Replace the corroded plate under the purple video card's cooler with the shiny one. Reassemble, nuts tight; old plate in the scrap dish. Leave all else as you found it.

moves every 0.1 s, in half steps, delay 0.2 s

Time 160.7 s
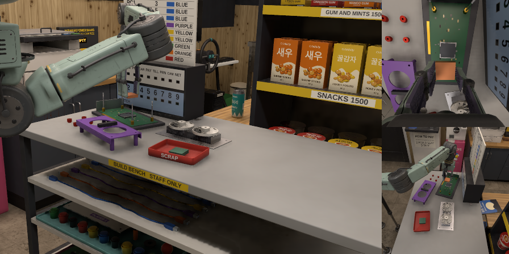C517 R449580598500600499577501564040e474526512

R503526500e507512496
hold
hold
hold
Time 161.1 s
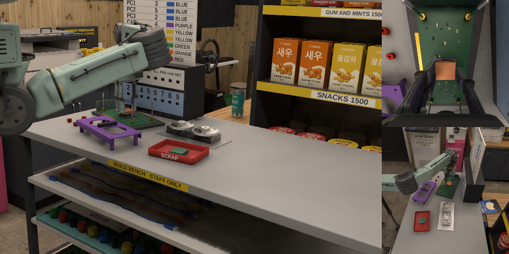C517 R449590599500600500578500562040e475531513

hold
R501500499
hold
hold
hold
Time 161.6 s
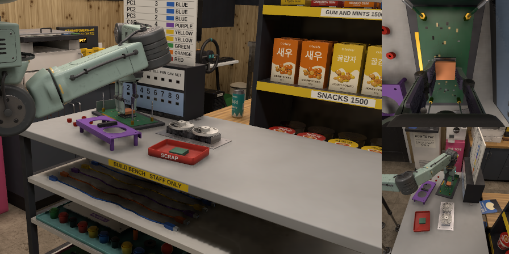C517 R449590599500600500578500562040e476531513

R499502499
R499506499
R499510499
R500508500
R500506500
R500506500
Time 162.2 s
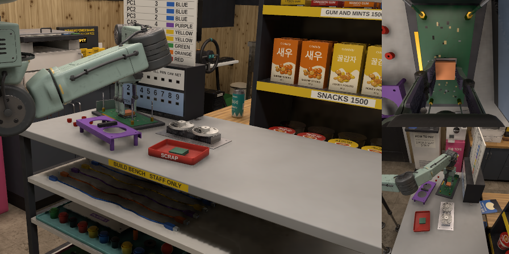C517 R449592599500600500578500562040e476532513

hold
hold
R500502500500500500515
hold
hold
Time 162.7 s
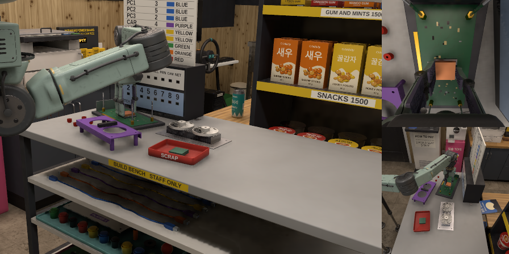C517 R449592599500600500578500562040e476532513

hold
R500500500
hold
R500488500
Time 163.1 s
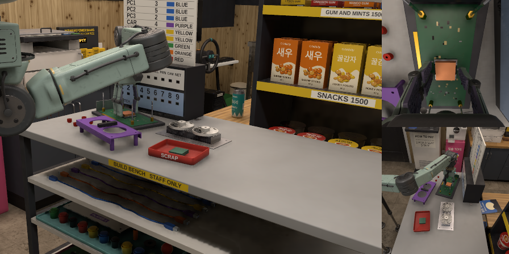C517 R449592599500600500578500562055e476532513

R500464500
R504434496500498500540e492468491
R513410491500494500540e491456484
R536412474500490500540e502462470
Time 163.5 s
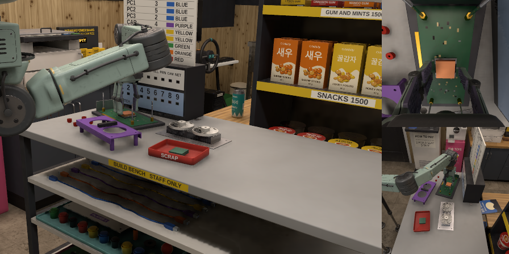C517 R449587599500600500578500562055e475529512

R562438455500488500540e520476448
R584470438500490500540e534490430
R590490432500490500539e537500425
R594498431500490500500e535504423
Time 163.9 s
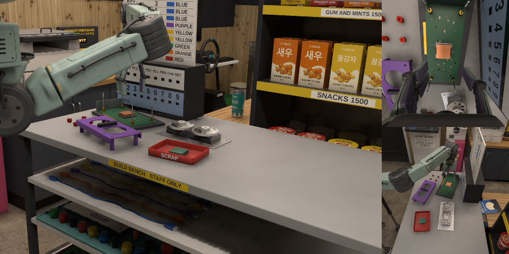C517 R461572590500600501573499568082e478523502

R593500432499492501500e529506429
R594500431497492500500e525510430
R594502431499492499500e522510433
R591502434500492500500e518510437
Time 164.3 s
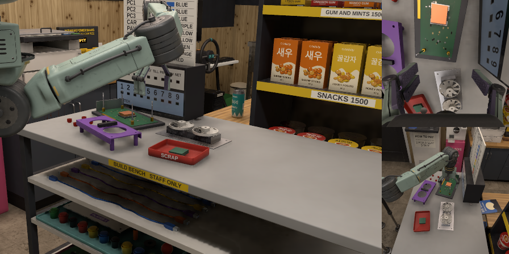C517 R481571575500600500568500573112e485525486

R593502432500492500500e515510440
R584518438499490499500e513518444
R568550450499490499500e516530455
R542556469499492499500e512530472
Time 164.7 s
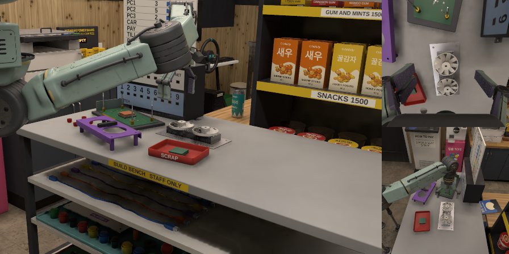C517 R498572562500600501564500577112e489527472

R517532486
hold
R499498501500500500500
hold
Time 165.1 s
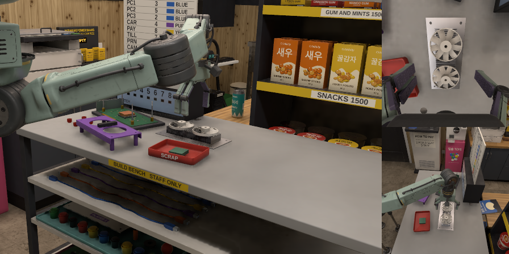C517 R506580557500600500560500580112e490532468

R500512500
R499530501
R500544503
R500550503e506520497
